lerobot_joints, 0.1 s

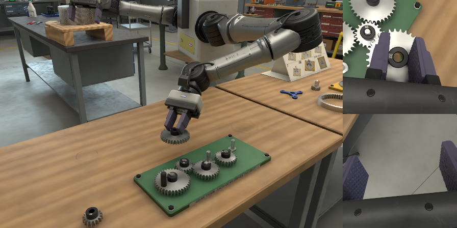R joints 98 15 -68 89 -91 89 6, 542 45 355, 25 38 -89, 92 -37 10, 94. L joints 62 110 -86 129 23 -56 -84, 342 617 118, 57 55 -61, 69 -72 0, 26. Torso joints 302. Base. Camera 551 1290 493, -26 -87 -43, -96 29 -1
{"right_j1.pos": 97.8, "right_j2.pos": 14.8, "right_j3.pos": -67.6, "right_j4.pos": 88.9, "right_j5.pos": -91.4, "right_j6.pos": 88.7, "right_j7.pos": 6.1, "right_grip.pos": 100, "left_j1.pos": 61.6, "left_j2.pos": 109.9, "left_j3.pos": -86.1, "left_j4.pos": 128.7, "left_j5.pos": 22.8, "left_j6.pos": -56.3, "left_j7.pos": -84.3, "left_grip.pos": 28, "t1.pos": 301.7, "forward.pos": 0.0, "left.pos": 0.0, "turn_left.pos": 0.0}

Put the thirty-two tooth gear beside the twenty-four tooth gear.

{"right_j1.pos": 97.8, "right_j2.pos": 14.7, "right_j3.pos": -67.6, "right_j4.pos": 88.8, "right_j5.pos": -91.4, "right_j6.pos": 88.8, "right_j7.pos": 6.1, "right_grip.pos": 100, "left_j1.pos": 62.5, "left_j2.pos": 118.3, "left_j3.pos": -91.2, "left_j4.pos": 134.0, "left_j5.pos": 19.0, "left_j6.pos": -54.2, "left_j7.pos": -80.8, "left_grip.pos": 14, "t1.pos": 301.3, "forward.pos": -0.2, "left.pos": -0.1, "turn_left.pos": 0.0}
